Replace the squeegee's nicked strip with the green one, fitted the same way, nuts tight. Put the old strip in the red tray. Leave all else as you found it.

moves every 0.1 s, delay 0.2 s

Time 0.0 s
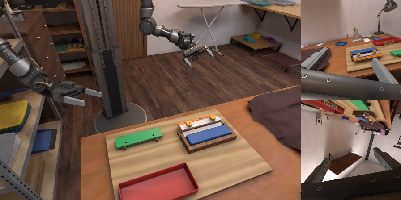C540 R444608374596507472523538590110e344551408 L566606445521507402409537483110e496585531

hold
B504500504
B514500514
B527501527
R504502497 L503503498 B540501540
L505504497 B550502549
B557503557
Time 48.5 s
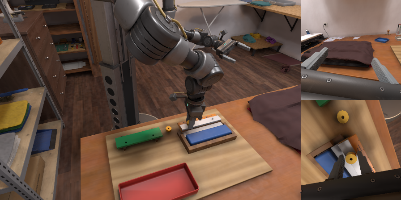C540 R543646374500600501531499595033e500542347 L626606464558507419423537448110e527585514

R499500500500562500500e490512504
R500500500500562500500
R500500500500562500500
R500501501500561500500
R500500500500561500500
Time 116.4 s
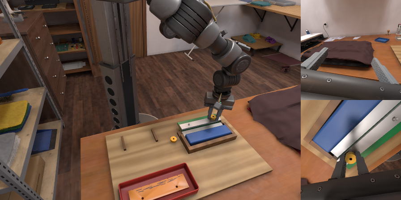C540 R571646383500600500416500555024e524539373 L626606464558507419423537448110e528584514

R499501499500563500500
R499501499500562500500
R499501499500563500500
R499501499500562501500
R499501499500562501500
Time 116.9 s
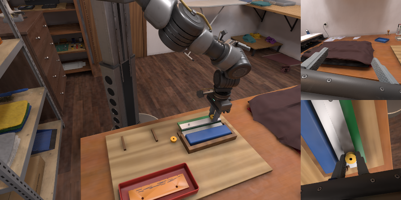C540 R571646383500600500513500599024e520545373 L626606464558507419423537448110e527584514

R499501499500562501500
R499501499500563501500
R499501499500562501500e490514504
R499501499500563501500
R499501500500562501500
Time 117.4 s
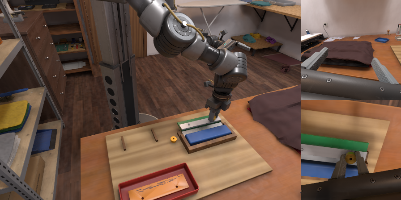C540 R571646383500600500591500542024e515551374 L626606464558507419423537448110e527585514

R499501500500561500500
R499501500500563500500
R499501500500562500500
R499501500500562500500
R499501500500563500500
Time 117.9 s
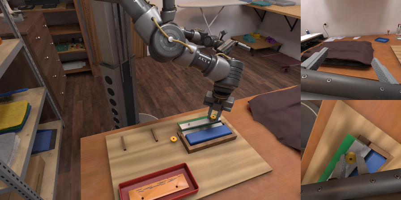C540 R571646383500600500570500428024e510558377 L626606464558507419423537448110e527585514

R499501500500562500500
R499501500500562500500
R499501500500563500500
R499501500500558500510
R499501500500538500509
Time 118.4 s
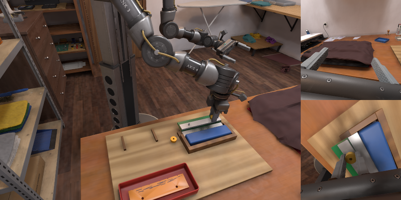C540 R571646383500600500476500403024e503566384 L626606464558507419423537448110e527585514

hold
hold
R501500500500496500500
R501499500500477500500
R500499500500456500500
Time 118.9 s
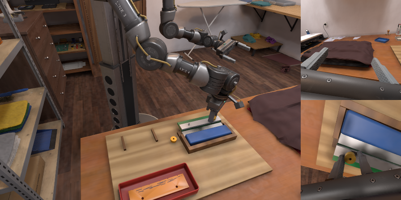C540 R571647383500600500437500422033e501568387 L626606464558507419423537448110e527585514

R500500500501445500500
R500500499501444500500
R500499500500444500500
R500499500500444500500
R500500500500444500500
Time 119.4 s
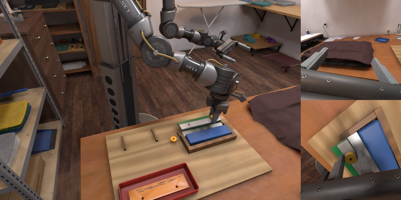C540 R571647383500600500526500403033e507562380 L626606464558507419423537448110e527585514

R500500500500444500500
R500500500500443500500
R500499499501444500500
R500499500500444501500
R500500500500444500500
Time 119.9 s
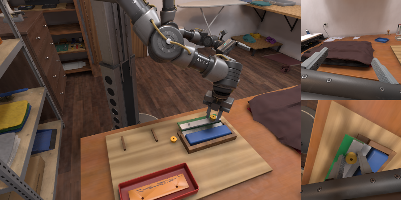C540 R571647383500600500593500463033e512555375 L626606464558507419423537448110e527585514

R500500501500443500500
R500500500500443500500
R500499500500444500500
R500500500500444500500
R500500500501444500500
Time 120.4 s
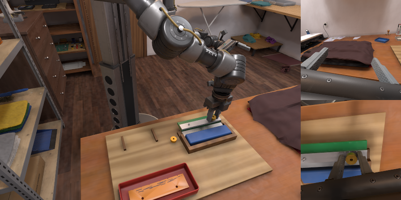C540 R571647383500600500579500561033e517549374 L626606464558507419423537448110e527585514

R500500500501443500500
R500499500500444500500
R500499500500443500500
R500500500500444500500
R500500500500443500500
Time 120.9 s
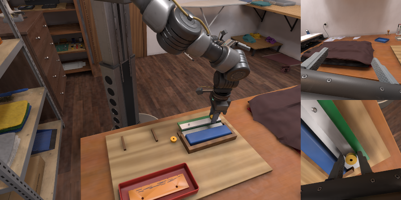C540 R571647383500600500488500599033e521544373 L626606464558507419423537448110e527585514

R500500501500444500500
R500500500500448500481
R500499500501466500500
R499499500500488500500
R500500500
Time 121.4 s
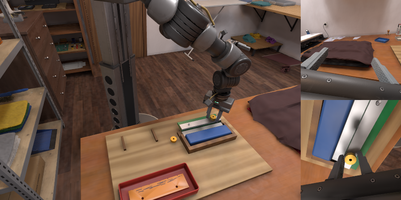C540 R571647383500600500411500545033e525539373 L626606464558507419423537448110e527585514

R500500500500500500500
hold
hold
hold
R500500500500524500500
R500500500500547500500
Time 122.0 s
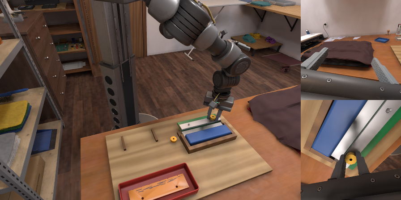C540 R571647383500600500409500541025e525538373 L626606464558507419423537448110e527585514

R500500500500556500500
R500500500500557500500
R499500500500557500500
R499500500500557500500
R500500500500557500500
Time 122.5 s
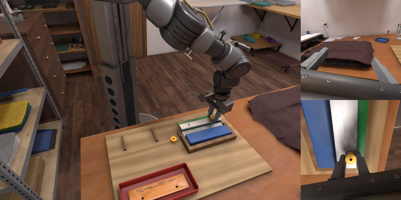C540 R571647383500600500471500596025e521544373 L626606464558507419423537448110e527585514

R500500500500557500500
R500500501500557500500
R499500501500558500500
R500500500500557500500
R500500500500557500500
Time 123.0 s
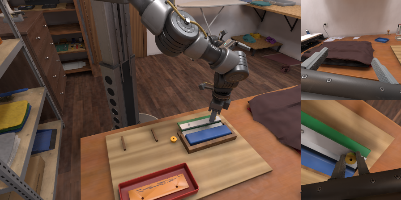C540 R571647383500600500575500566025e517549374 L626606464558507419423537448110e527585514

R500500500500557500500
R500500500500558500500
R500500500500557500500
R499500500500556500500
R499500500500558500500
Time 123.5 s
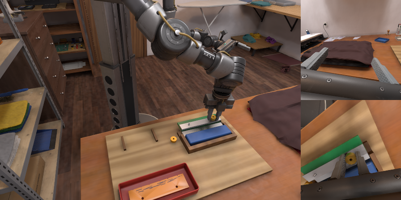C540 R571647383500600500595500469025e513554376 L626606464558507419423537448110e527585514

R500500500500557500500
R500500500500557500500
R500500500500557500500
R499500500500557500500
R499500501500557500500
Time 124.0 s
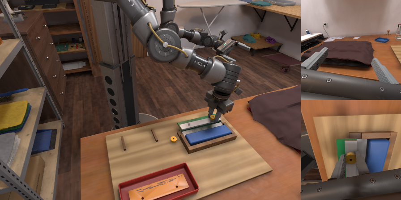C540 R571647383500600500531500405025e508561380 L626606464558507419423537448110e527585514

R500500500500557500500
R500500500500554500500
R499500500500535500500
R499500500500516500500
hold
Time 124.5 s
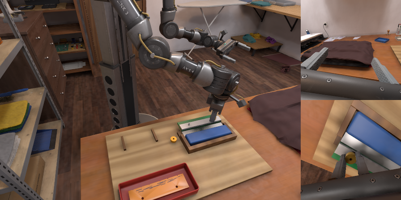C540 R571647384500600500439500421024e502567387 L626606464558507419423537448110e527585514

hold
R499500498500501500511
hold
hold
hold
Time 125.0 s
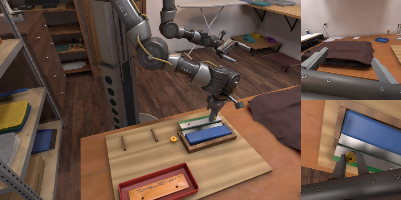C540 R571647383499600500434500425029e502568387 L626606464558507419423537448110e527585514

hold
hold
hold
hold
R501500501
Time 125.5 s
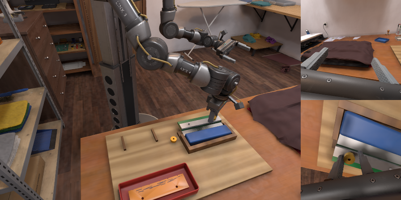C540 R571647383500600500434500425036e502568387 L626606464558507419423537448110e527585514

hold
hold
hold
R499488500500481500500
R496478498500461500500
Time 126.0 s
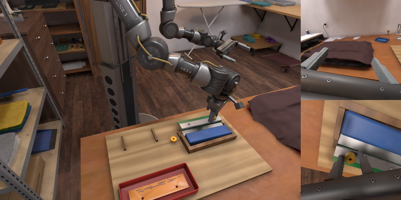C540 R571647383500600500434500425036e502567387 L626606464558507419423537448110e527585514

R483479490500451499500
R469487483500452500500
R464494481500459501500
R468498483500469501500
R471500485500474500500e480509497
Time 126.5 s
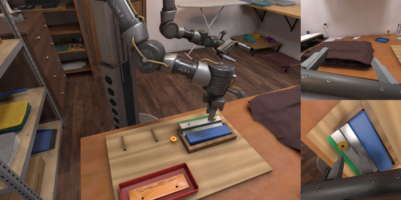C540 R559639377500600500508500400036e497568380 L626606464558507419423537448110e527585514

R472500485500474500500e477519522
R467501484500471501500e476524542
R461501481500468501500e477521544
R457501479500465501500e479516538
R453500476499461501500e481512532
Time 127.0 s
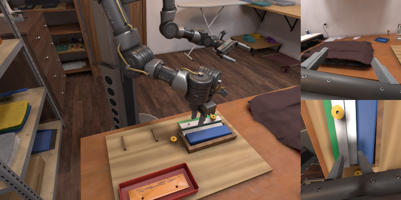C540 R545639370501600501552500415036e485577392 L626606464558507419423537448110e527585514

R453502477499457500500e481509523
R464508482499452500500e476507505
R479513490499454501500e474506489
R491509495499472501500e483503489
R497503499500490500500e494500496
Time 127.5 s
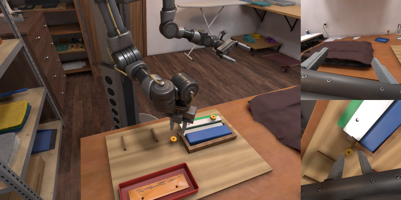C540 R525642360499600500598501482036e474582398 L626606464558507419423537448110e527585514

R500500500
hold
hold
R500511500e485500486
R500522500
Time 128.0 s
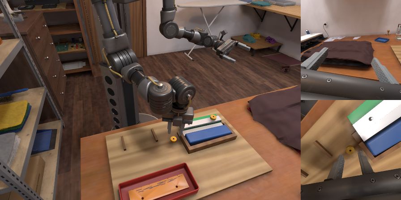C540 R525643360500600500599500486036e472582397 L626606464558507419423537448110e527585514

R498526499
R498523500
R499518501
R500512501
R500507500
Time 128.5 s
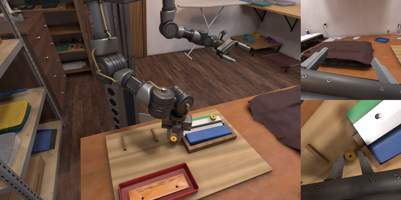C540 R524654360499600500599501485036e462581385 L626606464558507419423537448110e527585514

R500504500500500500478
hold
R500500500
hold
hold
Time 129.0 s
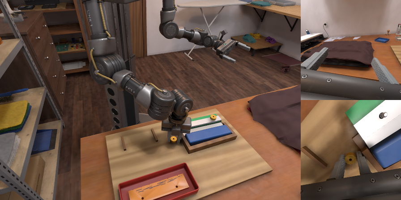C540 R524656360500600500599500485026e461580383 L626606464558507419423537448110e527585514

hold
R500485500500481500500
R500472500500463500500e514500504
R502470500500459500500e523502517
R504475501500462500500e531504537
R505477503500464500500e534503548
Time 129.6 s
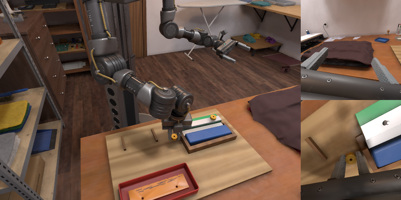C540 R525647360500600500597500525026e466581386 L626606464558507419423537448110e527585514

R507479507500459501500e532500546
R513479512499450501500e526498537
R522484518499444500500e516498522
R530491523500441500500e507499508
R532498525500445500500e505499498
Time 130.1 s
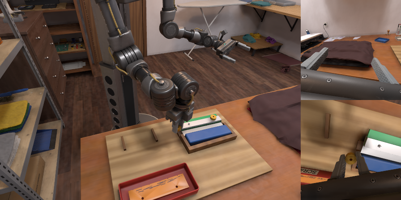C540 R531637365500600500547500588026e480581406 L626606464558507419423537448110e527585514

R531500524500450500500e510497493
R522500518501464500500e510496494
R510500508501484500500
hold
R499499500500500499500
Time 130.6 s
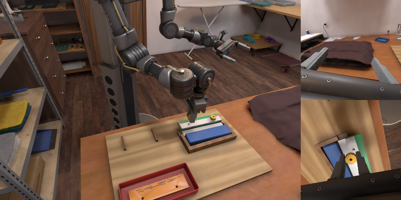C540 R543636374499600500477500597026e484579403 L626606464558507419423537448110e527585514

hold
R500500500
R500501501
R498502503
R497507503
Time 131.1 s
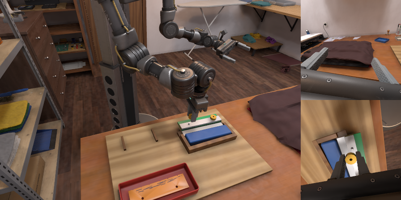C540 R543636375500600500476500597026e483580403 L626606464558507419423537448110e527585514

R498512502
R499515500
R500514500
R500511500
R500508500
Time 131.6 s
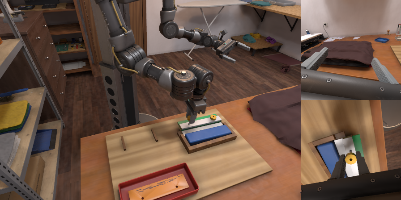C540 R543642376500600500476500597026e479580396 L626606464558507419423537448110e527585514

R500506500
R500504500
R500504500
R500503499e501498492
R500501500
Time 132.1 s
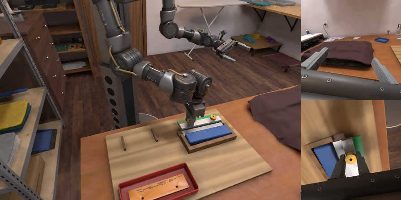C540 R543645376500600500476500597026e477580392 L626606464558507419423537448110e527585514

hold
hold
R501500500500525500500
R501500500500550500500
R501500501500561500500
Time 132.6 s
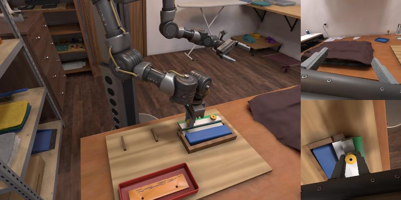C540 R543646375500600500479500598026e477580392 L626606464558507419423537448110e527585514

R501500501500562500500
R501500501500562500500
R501500501500563500500
R501500501500563501500
R501500501500563501500
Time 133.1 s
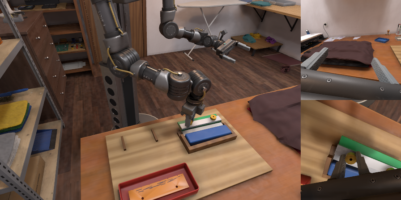C540 R543646375500600500584500555026e473582400 L626606464558507419423537448110e527585514

R501500501500563500500
R501500501500563500500
R501500501500563501500
R501500501500563501500
R501500501500562500500
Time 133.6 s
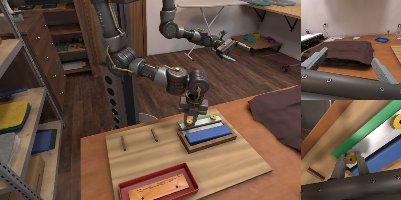C540 R543646376500600500585500447026e471583404 L626606464558507419423537448110e527585514

R501500501500563500500
R501500501500563500500
R501500500500562500500
R501500500500562500500e513497504
R501500501500562500500
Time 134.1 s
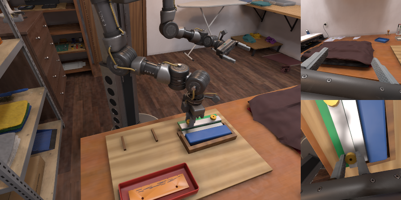C540 R543646375500600500489500401026e472583405 L626606464558507419423537448110e527585514

R501500501500562500500
R501500501500562500500
R501500500500562500500
R501500500500563500500
R501500501500562500500e518495508
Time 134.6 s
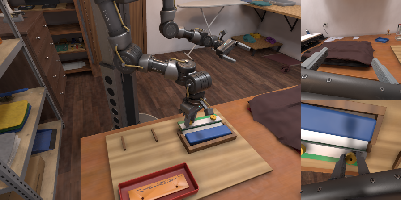C540 R543646375500600500410500456026e480581408 L626606464558507419423537448110e527585514

R501500501500558500510e511497505
R501500501500538500507
R501500501500515500500
hold
R500500500501496500500
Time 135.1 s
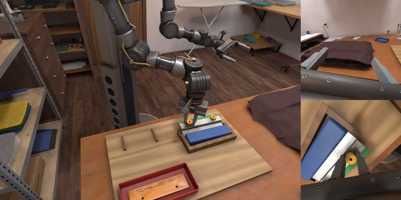C540 R543646375500600500409500542033e486579410 L626606464558507419423537448110e527585514

R500500500501475500500
R499500500500453500500
R499500500500441500500
R500499500500439499500
R500500501501439499500
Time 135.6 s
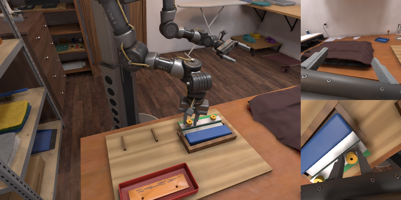C540 R543646376499600500400499498033e480581407 L626606464558507419423537448110e527585514

R500500500500439500500
R500500500500440500500
R499500500501439499500
R499500500501438499500
R500499500500439500500
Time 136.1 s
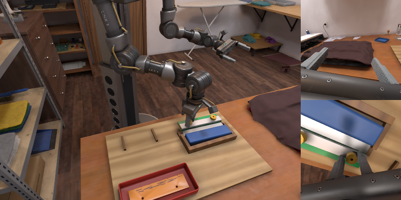C540 R543646376499600500459500409033e473583405 L626606464558507419423537448110e527585514

R500500500500439500500
R501500500500439500500
R500500500501440500500
R500500500501439500500
R500500500501439499500
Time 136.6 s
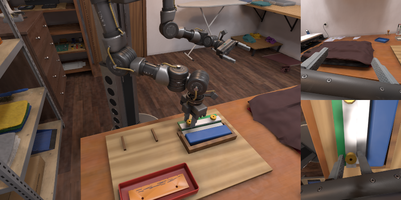C540 R543646376499600500564500423033e471583403 L626606464558507419423537448110e527585514

R500500500500439499500
R500500500500439500500
R500500500500438500500
R500500500501440500500
R500500500501439500500
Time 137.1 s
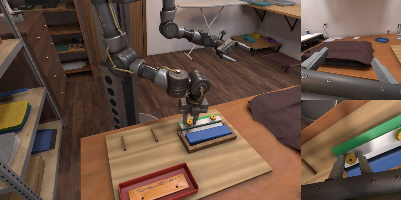C540 R543646376500600500593500536033e473582399 L626606464558507419423537448110e527585514

R501499500500439500500e508495485
R500500500500438500500
R500500501501438500500
R500500500501443500481
R500500500501465500500
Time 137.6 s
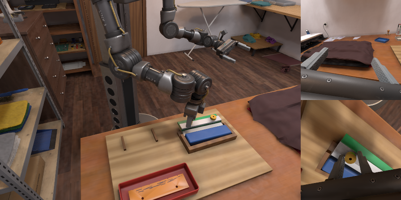C540 R543646376500600500507500600033e477579389 L626606464558507419423537448110e527585514

R499500499500487500500e502498496
hold
hold
hold
hold
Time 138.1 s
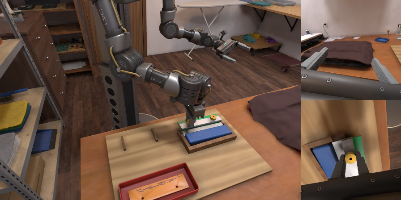C540 R543646376500600500476500597025e479578385 L626606464558507419423537448110e527585514

hold
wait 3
R499500499500525500500
R499500499500550500500
R499500500500562500500
R499500500500562500500
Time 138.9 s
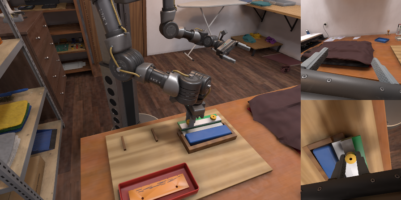C540 R543646375500600500499500600025e478579389 L626606464558507419423537448110e527585514

R500500500500562500500
R500500500500562500500
R499500500500563500500
R499500500500562500500
R499500501500562500500
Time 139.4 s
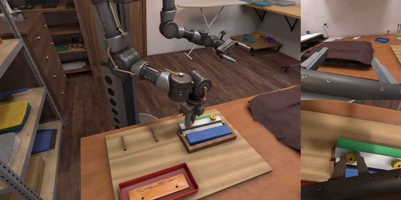C540 R543646375500600500590500544024e473582399 L626606464558507419423537448110e527585514

R499500501500562500500
R499500501500562500500
R499500501500563500500
R499500501500563500500
R499500501500561500500
